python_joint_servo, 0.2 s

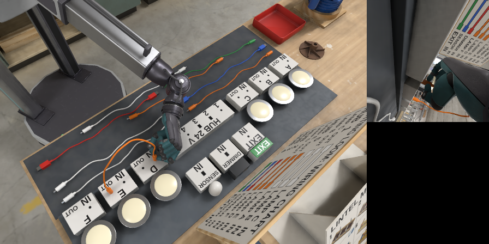R joints 5 70 268 -84 -66 28, 785 -275 57, -36 -88 -30, 92 -38 2, 0, tips 15 36 105, 19 57 104, 7 33 71, -8 28 64, -18 31 57. Torso joints 685. Base. Camera 984 -482 769, -22 44 -87, 89 46 1
arm.servo_j([0.086, 1.226, 0.268, -1.465, -1.151, 0.485])
arm.gripper.move(0.000)
arm.move_thumb(0.015, 0.036, 0.105)
arm.move_index(0.019, 0.057, 0.104)
arm.move_middle(0.007, 0.033, 0.071)
arm.move_ring(-0.008, 0.028, 0.064)
arm.move_little(-0.018, 0.031, 0.057)
torso.move(0.685)
base.move(0.000, 0.000, 0.000)

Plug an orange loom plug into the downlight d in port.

arm.servo_j([0.087, 1.224, 0.269, -1.468, -1.153, 0.487])
arm.move_thumb(0.015, 0.035, 0.105)
arm.move_little(-0.017, 0.031, 0.057)
